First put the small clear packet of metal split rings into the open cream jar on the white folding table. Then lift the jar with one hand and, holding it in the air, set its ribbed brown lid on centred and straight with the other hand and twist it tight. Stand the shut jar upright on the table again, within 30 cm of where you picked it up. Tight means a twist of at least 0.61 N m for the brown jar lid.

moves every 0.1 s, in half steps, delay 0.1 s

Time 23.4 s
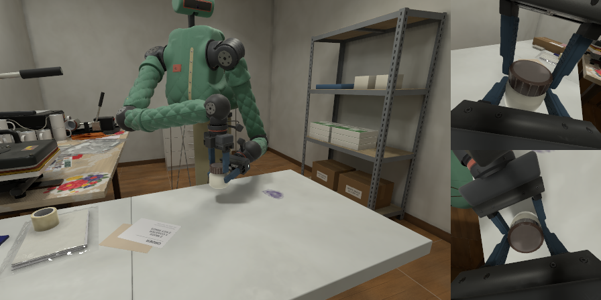C516 R492571443500600500562500422065e388531513 L489578441436524427425500566070e551582603

Re506490494
hold
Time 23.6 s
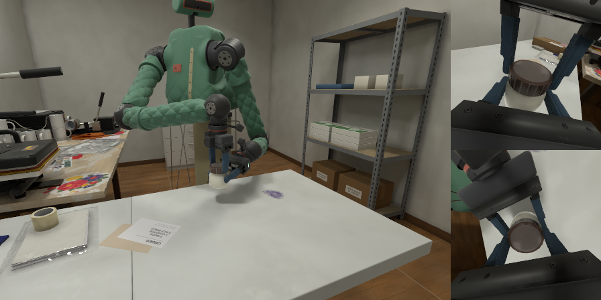C516 R492571443500600500560500420065e387530513 L489578441436524427425500566070e551582603

hold
R499498503500500500500
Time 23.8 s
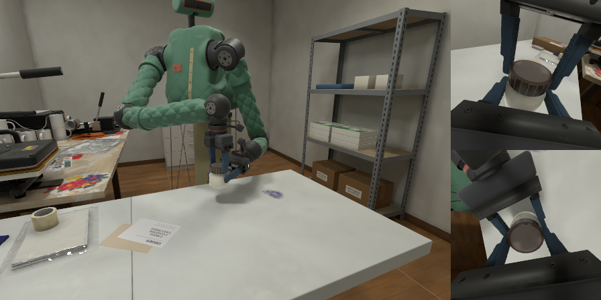C516 R492571443500600500560500420065e387530513 L489578441436524427425500566070e551582603

hold
hold
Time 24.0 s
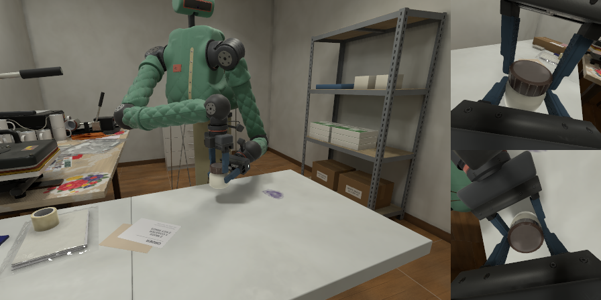C516 R492572443500600500561500421065e387530513 L490579441437524427424500565070e550582603

hold
R499496503500504500523
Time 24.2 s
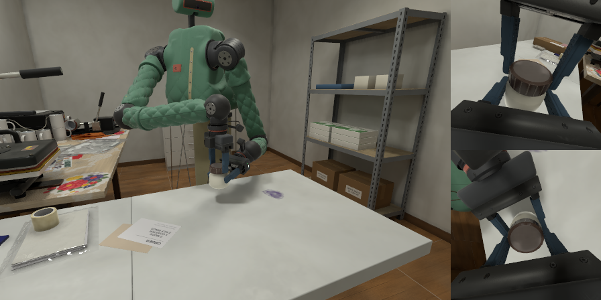C516 R492571443500600500561500421065e387530513 L489579441437524426424500565070e550583604

hold
hold
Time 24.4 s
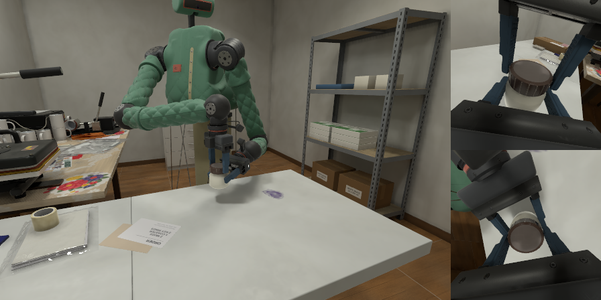C516 R492571443500600500561500420088e387530513 L490579440438524426423500564070e549583604

hold
hold
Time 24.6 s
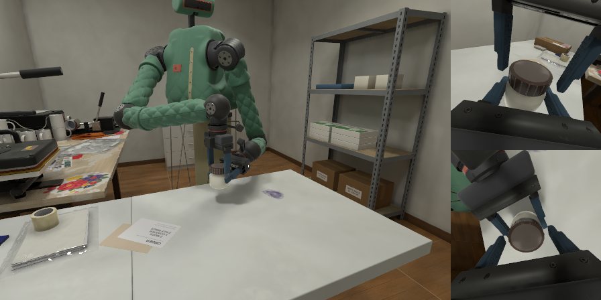C516 R492571443500600500560500420088e387530513 L490579440438524425423500564070e548583604

hold
R501484502500502500500e503486490
R499468504500506500500e496472482 L500498500
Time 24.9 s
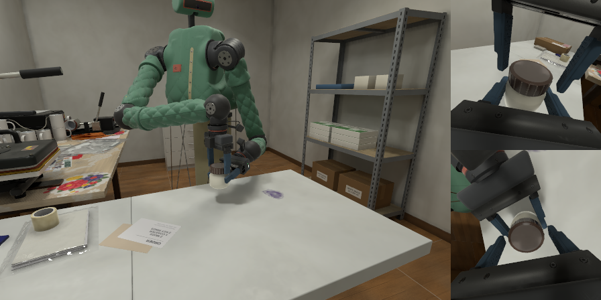C516 R492571443500600500560500420088e387529512 L490579440438524425423500564070e548583604

R495450510497504499500e482460479 L509500490
R490442520493502498500e472470487 L521506476
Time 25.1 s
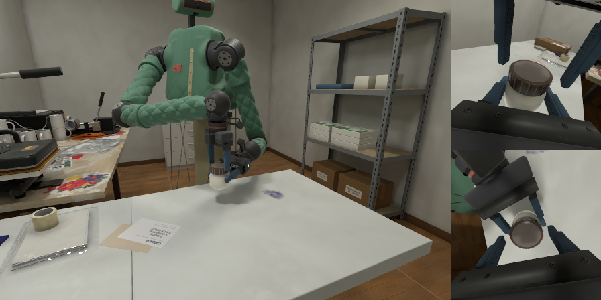C516 R492566444500600500558499419088e385525510 L491579439438524425423500564070e549583603

R484440538487500494500 L538516457
R473444556482500491500 L550526442
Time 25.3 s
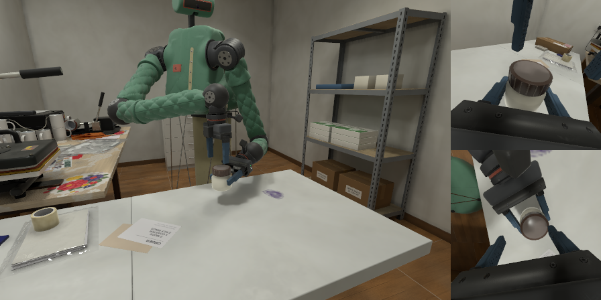C516 R490560447502600495558495419088e380524510 L494581435438524426423500564070e552583599

R467450569477500489500 L548534443
R461454577474500488500 L537542455
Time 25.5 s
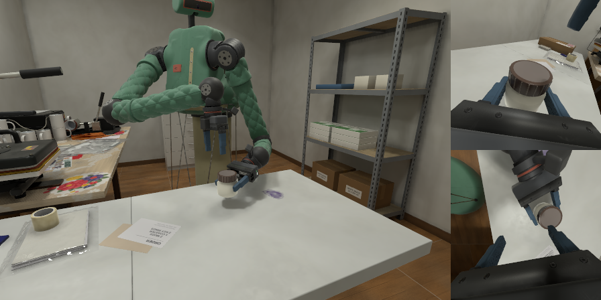C516 R487555454506599487557486419088e371526513 L499585429437524426423500564070e556582594

R463458577476500487500 L522542477
R467462569479500488500 L507536495
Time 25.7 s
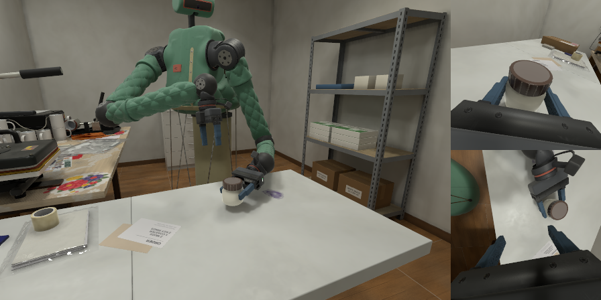C516 R484552460509597480557478421088e367527514 L502589426438524426423500564070e557582592

R476472551484498491500 L501526502
R485482535490498495500 L499512503
